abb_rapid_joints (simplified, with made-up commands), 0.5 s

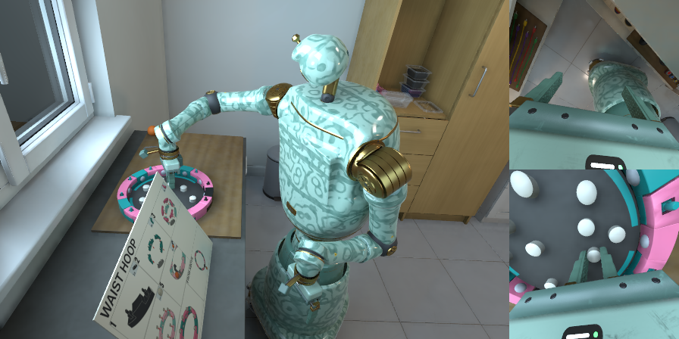R joints 71 58 -70 104 106 -105 77, 489 -318 812, 1 0 -100, -1 -100 0, 23. L joints -16 -1 -1 136 51 -138 52, 254 237 690, 0 0 -100, 0 -100 0, 110. Torso joints 250. Base. Camera 697 665 1533, -42 -73 -54, -89 45 8
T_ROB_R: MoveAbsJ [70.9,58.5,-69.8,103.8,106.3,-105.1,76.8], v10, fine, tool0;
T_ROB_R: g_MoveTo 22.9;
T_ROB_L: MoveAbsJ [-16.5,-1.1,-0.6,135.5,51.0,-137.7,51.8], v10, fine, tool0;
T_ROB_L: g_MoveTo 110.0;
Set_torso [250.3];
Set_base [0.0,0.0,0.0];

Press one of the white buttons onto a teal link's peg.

T_ROB_R: MoveAbsJ [74.9,60.1,-69.8,106.5,111.7,-109.5,80.0], v40, fine, tool0;
T_ROB_R: g_MoveTo 0.8;
Set_base [0.1,0.1,0.0];
